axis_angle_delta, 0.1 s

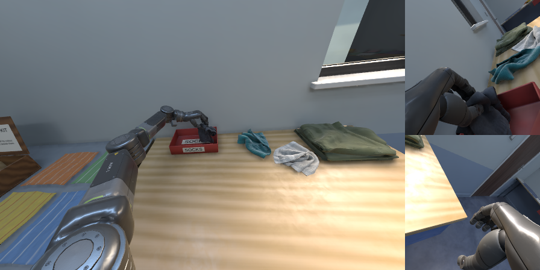R 562 -457 923, 17 -3 -98, 97 -17 18, 63, tips 15 8 124, 21 86 125, 4 86 125, -12 86 122, -28 88 110. L 619 554 913, 44 -29 -85, -71 46 -53, 7, tips 19 -35 124, 20 -59 126, 4 -56 125, -13 -51 122, -27 -52 109. Base. Head 44 26. Camera 142 64 1288, 57 62 -53, 68 -72 -11

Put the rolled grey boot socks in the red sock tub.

right position: 0.0 0.0 0.0; gripper: 6.3; index: 0.0 0.0 0.0; middle: 0.0 0.0 0.0; ring: 0.0 0.0 0.0; little: 0.0 0.0 0.0
left position: -0.2 0.1 -1.1; rotation: 0.87 0.46 -0.19 0.1; gripper: 0.0; thumb: -0.1 -2.5 -1.1; index: 0.0 1.7 -0.6; middle: 0.0 0.6 -0.4; ring: 0.0 0.1 0.0; little: 0.0 0.0 0.0
base: 0.0 0.0 0.0
head: -0.2 0.0
